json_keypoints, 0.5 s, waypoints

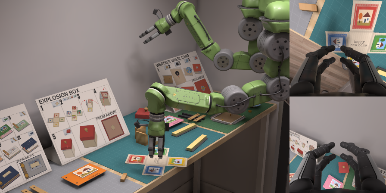R 581 -338 441, 80 -20 -57, -24 -97 0, 12, tips 18 -14 147, 18 14 147, -18 14 147, -18 -14 147. L 536 234 76, 1 0 -100, -15 -99 0, 12, tips 18 14 147, 18 -14 147, -18 -13 146, -18 14 147. Base. Camera 568 1766 833, 1 -95 -32, -100 0 -1
{"right": {"points": [485.9, -314.5, 510.1, 585.3, -322.7, 441.4, 577.4, -354.1, 441.4], "thumb": [18.3, -14.2, 146.7], "index": [18.4, 14.1, 146.8], "middle": [-18.4, 14.4, 147.0], "ring": [-18.4, -13.9, 146.7]}, "left": {"points": [534.3, 234.6, 196.2, 533.3, 218.7, 76.2, 538.1, 250.2, 76.2], "thumb": [18.3, 13.7, 146.6], "index": [18.4, -14.2, 146.6], "middle": [-18.4, -13.5, 146.4], "ring": [-18.4, 14.3, 147.0]}, "base": [0.0, 0.0, 0.000]}

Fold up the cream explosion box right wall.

{"right": {"points": [487.3, -314.2, 509.7, 586.5, -322.1, 440.8, 578.6, -353.8, 440.9], "thumb": [18.3, -14.1, 146.6], "middle": [-18.4, 14.1, 146.9], "ring": [-18.4, -13.6, 146.9]}, "left": {"points": [535.5, 212.6, 198.2, 529.0, 191.6, 78.2, 542.6, 233.5, 78.2], "thumb": [18.3, 21.7, 146.6], "index": [18.4, -22.2, 146.6], "middle": [-18.4, -22.5, 146.4], "ring": [-18.4, 22.3, 146.1]}, "base": [0.0, 0.2, 0.000]}
